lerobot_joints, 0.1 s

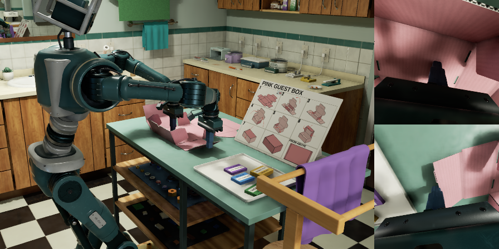R joints 88 48 -104 92 -91 74 -134, 493 -252 40, 1 2 -100, 3 100 2, 0. L joints 89 14 -110 76 -86 70 -119, 501 44 15, -1 0 -100, 2 100 0, 0. Torso joints 413. Base. Camera -437 -1459 641, 53 78 -32, 83 -56 0
{"right_j1.pos": 88.1, "right_j2.pos": 48.0, "right_j3.pos": -103.8, "right_j4.pos": 92.2, "right_j5.pos": -91.3, "right_j6.pos": 73.5, "right_j7.pos": -133.8, "right_grip.pos": 0, "left_j1.pos": 88.8, "left_j2.pos": 13.6, "left_j3.pos": -110.3, "left_j4.pos": 76.5, "left_j5.pos": -85.9, "left_j6.pos": 70.1, "left_j7.pos": -118.7, "left_grip.pos": 0, "t1.pos": 413.0, "forward.pos": 0.0, "left.pos": 0.0, "turn_left.pos": 0.0}

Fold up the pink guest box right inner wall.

{"right_j1.pos": 86.6, "right_j2.pos": 50.6, "right_j3.pos": -100.0, "right_j4.pos": 92.2, "right_j5.pos": -84.9, "right_j6.pos": 70.2, "right_j7.pos": -138.2, "right_grip.pos": 0, "left_j1.pos": 88.1, "left_j2.pos": 13.4, "left_j3.pos": -110.4, "left_j4.pos": 75.8, "left_j5.pos": -85.8, "left_j6.pos": 69.6, "left_j7.pos": -119.2, "left_grip.pos": 0, "t1.pos": 412.3, "forward.pos": 0.0, "left.pos": 0.1, "turn_left.pos": 0.0}
